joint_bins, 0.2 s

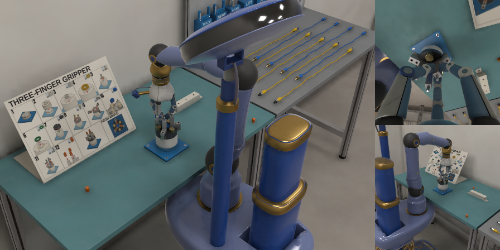R joints -16 -12 -14 118 -3 74 62, 346 -6 129, 0 0 -100, 51 -86 0, 11, tips 0 -13 146, 11 6 145, -12 7 146. Torso joints 390. Base. Camera -679 967 1170, 54 -58 -61, -73 -68 1

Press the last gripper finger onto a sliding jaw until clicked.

128 128 128 128 128 128 128 1 128 124 131 133 131 133 123 130 132 128 128 128 128
